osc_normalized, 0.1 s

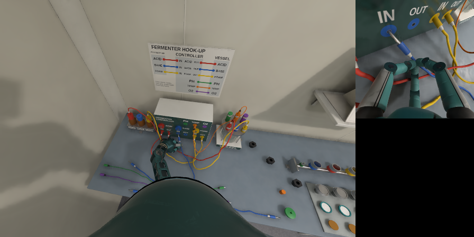R 529 -13 28, 35 -64 -68, -90 -43 -6, 0, tips 0 -5 150, 9 5 152, -5 3 152. Base. Camera 105 -1 875, 61 -1 -79, -1 -100 0

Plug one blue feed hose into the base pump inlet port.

[-0.008, 0.023, 0.024, 0.000, 0.000, 0.000, 0.73, 0.000, 0.000, 0.000, 0.000, 0.000, 0.000, 0.000, 0.000, 0.000, 0.000, 0.000, 0.000]
